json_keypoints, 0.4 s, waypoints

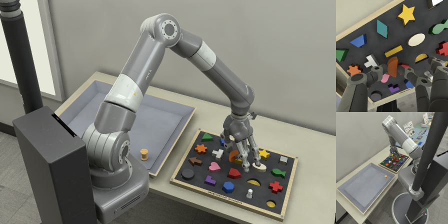R 607 -60 897, 0 -4 -100, -8 -100 4, 22, tips 0 -24 176, 30 100 173, 0 22 178, -30 100 174. Base. Camera -369 -734 2042, 52 57 -64, 75 -66 2
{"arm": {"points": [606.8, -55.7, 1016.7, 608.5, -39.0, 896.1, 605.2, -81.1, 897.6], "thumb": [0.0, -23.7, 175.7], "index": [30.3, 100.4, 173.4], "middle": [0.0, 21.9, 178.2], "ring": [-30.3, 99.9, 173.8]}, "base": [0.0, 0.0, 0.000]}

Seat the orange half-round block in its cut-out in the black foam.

{"arm": {"points": [611.4, -121.3, 1017.3, 617.4, -113.5, 896.9, 600.7, -135.6, 897.8], "thumb": [0.0, -18.7, 174.9], "index": [30.3, 100.4, 173.3], "middle": [0.0, 14.0, 176.0], "ring": [-30.3, 99.6, 173.9]}}
